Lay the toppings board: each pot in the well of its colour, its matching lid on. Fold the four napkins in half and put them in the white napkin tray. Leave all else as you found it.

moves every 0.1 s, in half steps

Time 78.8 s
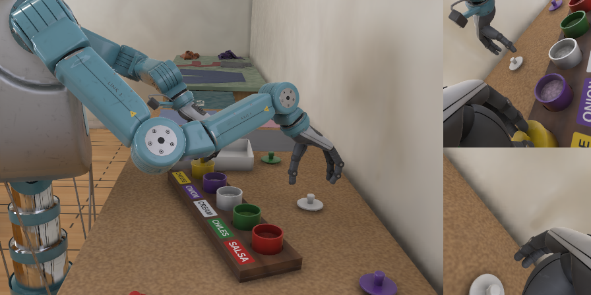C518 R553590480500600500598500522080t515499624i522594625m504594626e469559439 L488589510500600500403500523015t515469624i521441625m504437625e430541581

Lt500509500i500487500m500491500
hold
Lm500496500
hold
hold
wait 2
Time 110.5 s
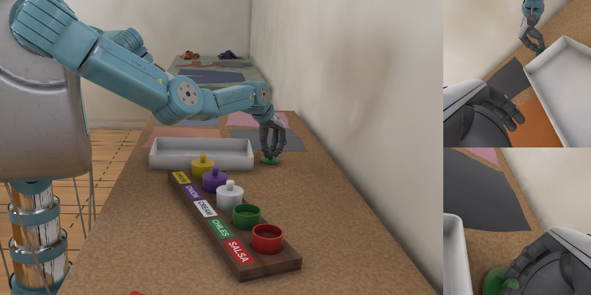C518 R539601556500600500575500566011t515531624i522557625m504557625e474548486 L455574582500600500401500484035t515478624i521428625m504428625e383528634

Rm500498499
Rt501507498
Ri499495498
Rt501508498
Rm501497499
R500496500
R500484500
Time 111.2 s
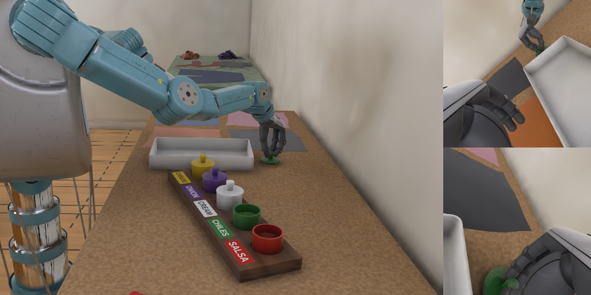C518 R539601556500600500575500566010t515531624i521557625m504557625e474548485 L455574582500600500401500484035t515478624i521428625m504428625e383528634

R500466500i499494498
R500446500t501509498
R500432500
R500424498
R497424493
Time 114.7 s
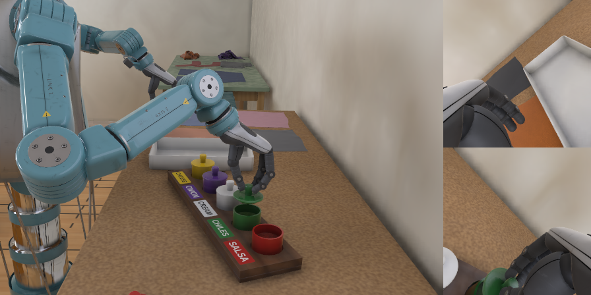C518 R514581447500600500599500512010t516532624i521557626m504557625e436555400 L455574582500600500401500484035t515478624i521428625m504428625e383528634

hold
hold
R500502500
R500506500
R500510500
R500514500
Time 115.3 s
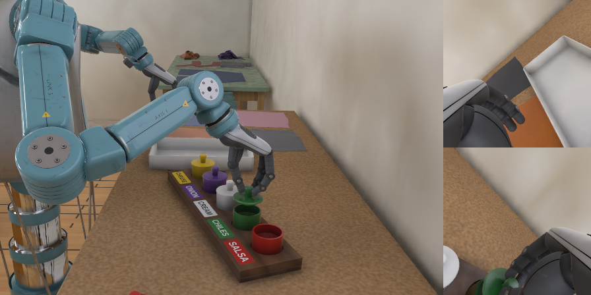C518 R514582447500600500599500512010t516532624i521557626m504557625e435555400 L455574582500600500401500484035t515478624i521428625m504428625e383528634

R500516500
R500516500
R500516500
R500516500
R500514500
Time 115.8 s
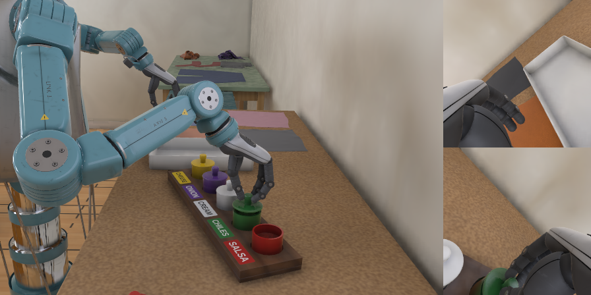C518 R514587447500600500599500512010t516532624i521557626m504557625e434556401 L455574582500600500401500484035t515478624i521428625m504428625e383528634

R500512500t500509497
R500510500
R500506500
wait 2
Rt500505499i500497499m500498499
Rt500500501i500500501m500500501
Rt500499500i500501500m500501500
Rt500499500i500502500m500502500
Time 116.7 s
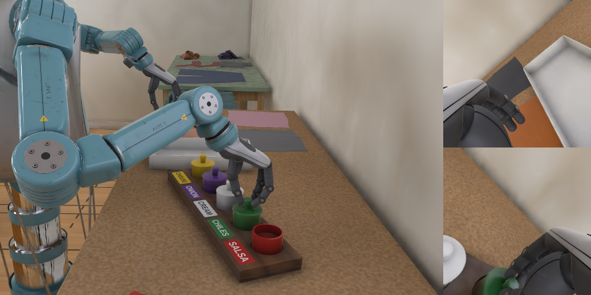C518 R514589447500600500599500512012t515530625i522558626m504557626e433557401 L455574582500600500401500484035t515478624i521428625m504428625e383528634

Rt500498499i500502499m500503499
R500502500t500497500i500503500m500503500
Rt500492500i500511500m500511500
Rt500491500i500513500m500513500
Rt500494500m500510500
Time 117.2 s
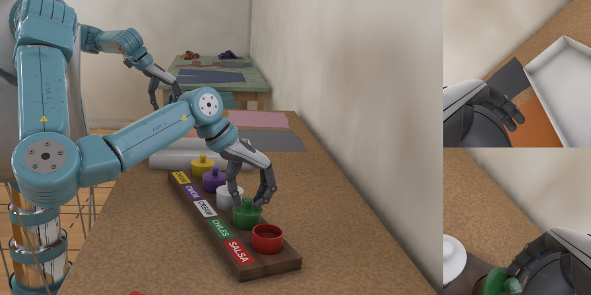C518 R514589447500600500599500512029t515523624i522568626m504568625e433557401 L455574582500600500401500484035t515478624i521428625m504428625e383528634

Rt500498500
hold
hold
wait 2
R500484500
R498466500
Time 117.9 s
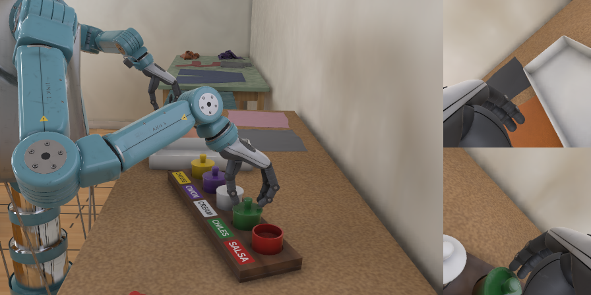C518 R514588447500600500599500512036t515521624i522573626m504572625e433557401 L455574582500600500401500484035t515478624i521428625m504428625e383528634

R497450495
R492446490500502500500
R478458471500510500500
R461478453500520500500
R452496438500524500500
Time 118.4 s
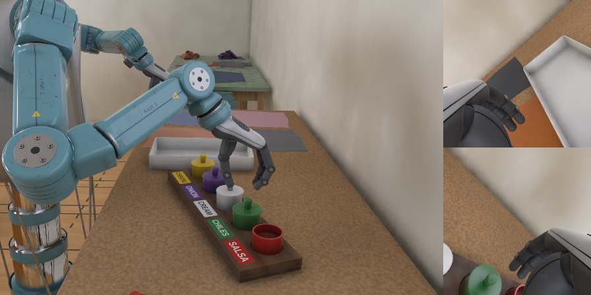C518 R509577442500600500600500505036t515521624i522573626m504572625e430555398 L455574582500600500401500484035t515478624i521428625m504428625e383528634

R447504433500524500500
R445506431500524502500
R445506431500526502500
R445506431498526502500
R445506431498526502500
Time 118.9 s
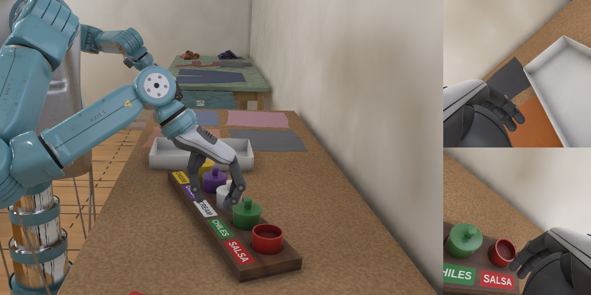C518 R495578424500600500598500482036t515521624i522573626m504572625e409558400 L455574582500600500401500484035t515478624i521428625m504428625e383528634

R445506431500524500500
R445506431500524500500
R445506431498526500500
R445506431500526502500
R445506431500524502500
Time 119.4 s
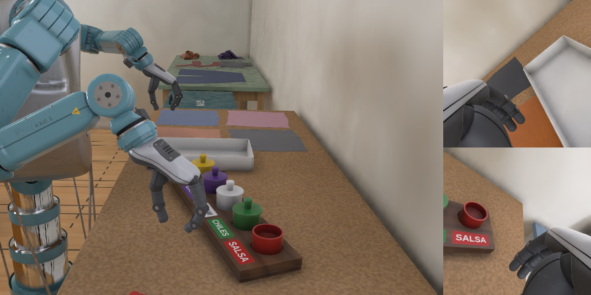C518 R480580406500600500592500460036t515521624i522573626m504572625e390558406 L455574582500600500401500484035t515478624i521428625m504428625e383528634

R445508431500524500500
R447510433498526500500
R450512438498524500500
R463522453500516502500
R479532473500510500500
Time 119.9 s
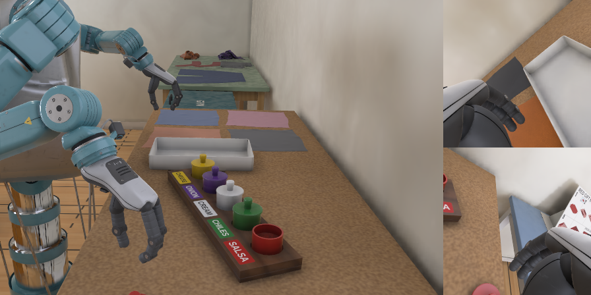C518 R467583390500600500582500442036t515521624i522573626m504572625e378557413 L455574582500600500401500484035t515478624i521428625m504428625e383528634

R492534488
R498530498
R500516500
hold
hold
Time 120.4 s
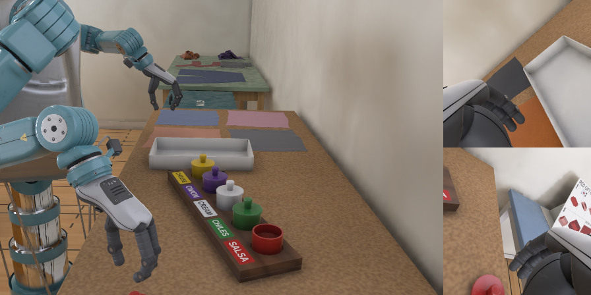C518 R466589388500600500581500441036t515521624i522573626m504572625e376558417 L455574582500600500401500484035t515478624i521428625m504428625e383528634

R502506500
R502514498
R503522497e500500500
R503528495e502502502
R505532497
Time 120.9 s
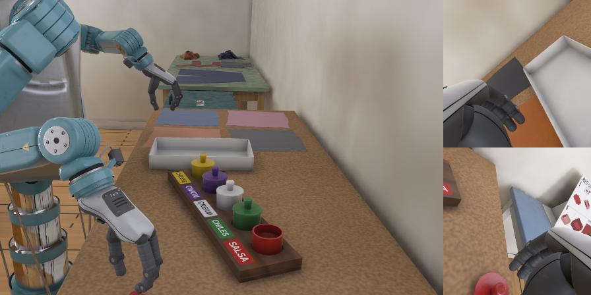C518 R466594387500600500581500441036t515521624i522573626m504572625e376559417 L455574582500600500401500484035t515478624i521428625m504428625e383528634

R505534497
R502530498
R502526500
R500520500
R500514500
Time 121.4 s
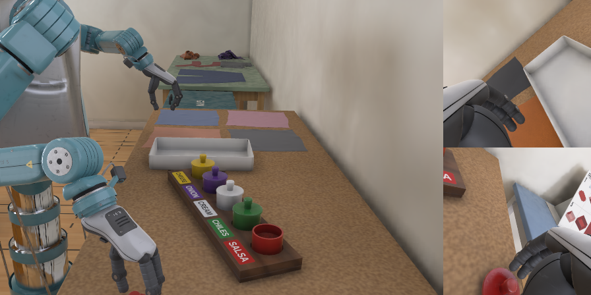C518 R467601387500600500581500441036t515521624i522573626m504572625e377561420 L455574582500600500401500484035t515478624i521428625m504428625e383528634

R500506500
hold
hold
Rt500505500i499495500m500495500
hold
Ri500494500m500495500
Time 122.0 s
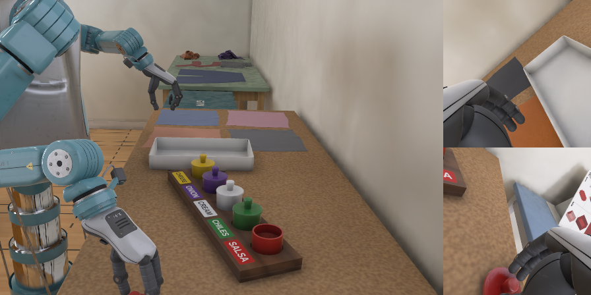C518 R467601387500600500581500441028t515525624i521568626m504568625e377561420 L455574582500600500401500484035t515478624i521428625m504428625e383528634

Rt500504500i500494500m500495500
Ri500494500m500495500
Rt500503500i500494500m500495500
Rt500504500i500494500m500495500
Rt500504500i500494500m500495500
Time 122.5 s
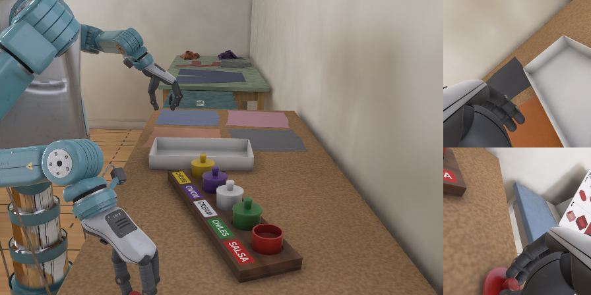C518 R467601387500600500581500441015t515530624i521560626m504561625e377561420 L455574582500600500401500484035t515478624i521428625m504428625e383528634

Rt500504500i500494500m500495500
Rt500502500i500499499m500495500
Rt500499500m500495500
Rt500504499i500495498m500499499
Rt501509497i500492498m500499498
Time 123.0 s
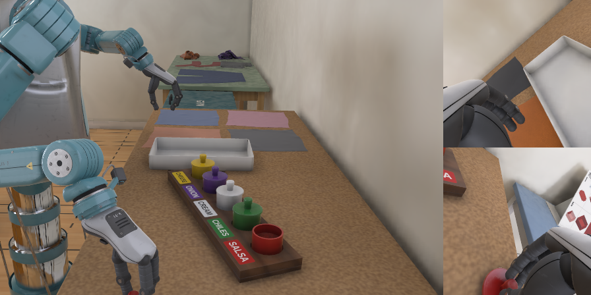C518 R467601387500600500581500441012t515530624i521557625m504557626e377561420 L455574582500600500401500484035t515478624i521428625m504428625e383528634

hold
Ri499494499
Rt500508498
hold
hold
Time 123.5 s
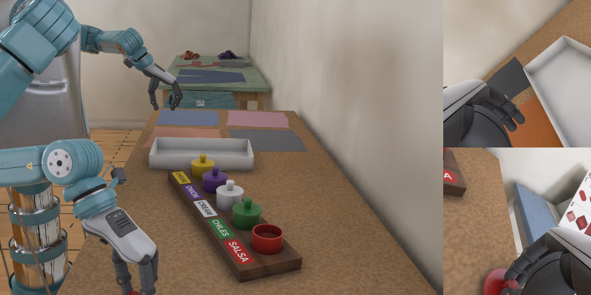C518 R467601387500600500581500441010t514531624i521556626m504557625e377561420 L455574582500600500401500484035t515478624i521428625m504428625e383528634

R500486500
R500466500
R500446500
R500434500
R504426501
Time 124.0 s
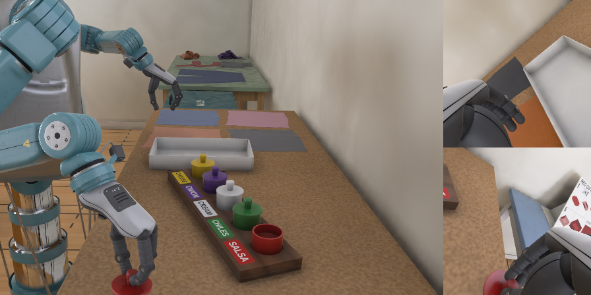C518 R467589387501600500580500441010t514531624i521556626m504558625e377559416 L455574582500600500401500484035t515478624i521428625m504428625e383528634

R507426506t502508498i500493497m500498499
R523442517500494502500
R541464529500488502500t502509498
R557482539500484500500
R565494547500482500500
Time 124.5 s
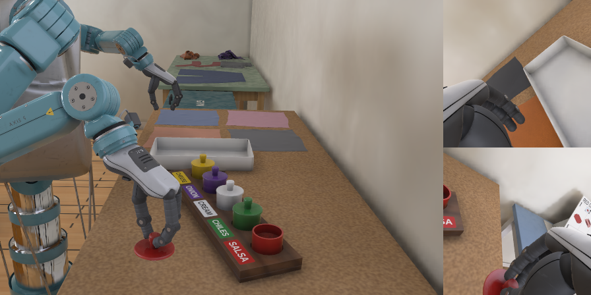C518 R477578394500600500585500448010t515532624i522555625m504557625e386556406 L455574582500600500401500484035t515478624i521428625m504428625e383528634

R567500551500482500500
R569500552500482500500t502510497i499493497m500497499
R569500550500482500500
R569500550502482498500
R569500550502482498500i499492497e572492481
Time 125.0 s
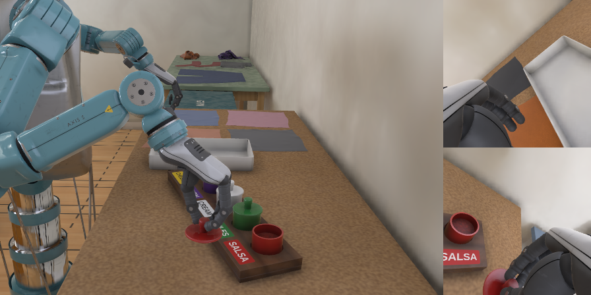C518 R495578407500600500593500463009t515532624i522556625m504557625e404557400 L455574582500600500401500484035t515478624i521428625m504428625e383528634

R569498552500482500500
R569498552500482500500
R569500550500482498500
R569500550500482498500
R567500549500482498500
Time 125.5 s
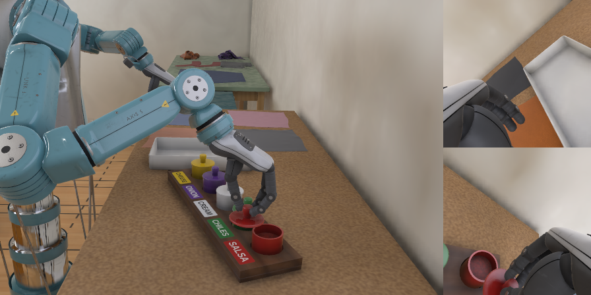C518 R513578420500600499598500478009t515532624i522556625m504557625e425554396 L455574582500600500401500484035t515478624i521428625m504428625e383528634

R558502543500484498500
R546504535500486500500
R528510522
R514512511502496498500
R505510503
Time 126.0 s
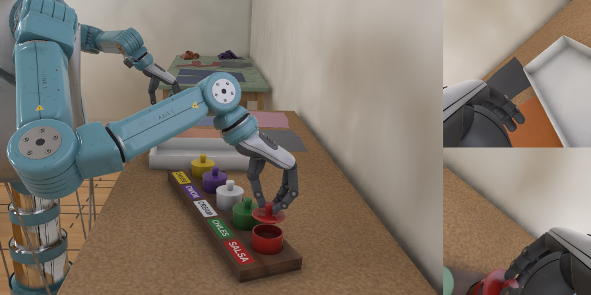C518 R522580427500600500599500487009t515532624i522556625m504557625e435551397 L455574582500600500401500484035t515478624i521428625m504428625e383528634

hold
hold
hold
R498502500
R500506500
R500510500
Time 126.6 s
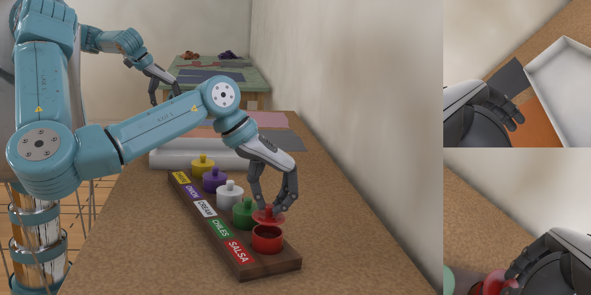C518 R522582427500600500599500487009t515532624i522556625m504557625e435552397 L455574582500600500401500484035t515478624i521428625m504428625e383528634

R500512498
R498516498
R500518498e497498497
R500518500e497498497
R500516500e498502502
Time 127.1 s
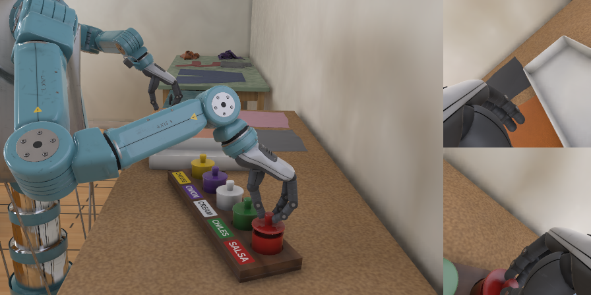C518 R522586426500600500599500487009t515532624i522556625m504557625e434552397 L455574582500600500401500484035t515478624i521428625m504428625e383528634

R500514500
R500512500
R500510500
R500506500
hold
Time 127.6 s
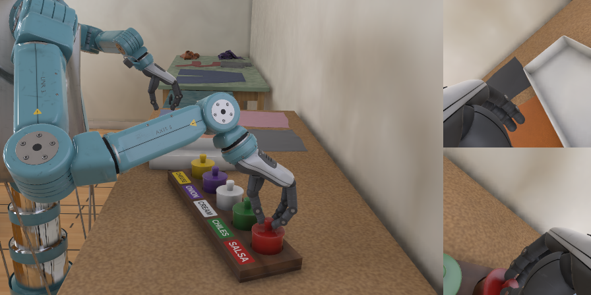C518 R522588426500600500599500487009t515532624i522555625m504557625e433553398 L455574582500600500401500484035t515478624i521428625m504428625e383528634

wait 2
Rt501505499i499496499m500499500
Rt500501500i500499500m500499500
Rt500499500i500501500m500501500
Rt500499500i500502500m500502500
Rt500498500i500502500m500503500
Rt500497500i500503500m500503500
Rt500492500i500512500m500510500
Rt500491500i500514500m500512500
